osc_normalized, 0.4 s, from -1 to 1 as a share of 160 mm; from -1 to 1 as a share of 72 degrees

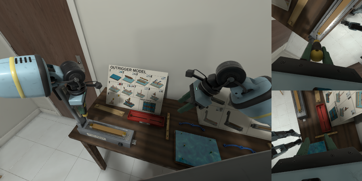R 391 -275 271, 22 41 -88, 88 -47 1, 50. L 496 177 225, 7 14 -99, -100 1 -7, 33. Base. Head -10 41. Camera 107 -16 642, 74 -14 -66, -18 -98 0

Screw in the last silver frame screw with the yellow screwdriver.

[0.000, 0.000, 0.000, 0.000, 0.000, 0.000, -0.09, 0.017, -0.013, -0.006, 0.040, 0.095, -0.659, 1.00, 0.000, 0.000, 0.000, 0.000, 0.000]
